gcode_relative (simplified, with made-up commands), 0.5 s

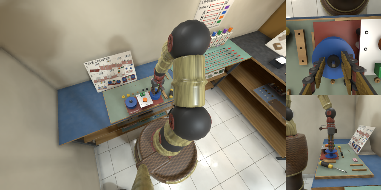R 419 -177 901, 0 0 -100, 10 100 0, 37. Camera 34 158 1728, 43 -23 -87, -47 -88 0

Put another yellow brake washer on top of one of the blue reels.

G91 G1 X0.3 Y0.0 Z11.8 A0.0 B0.0 C0.0 S39.5
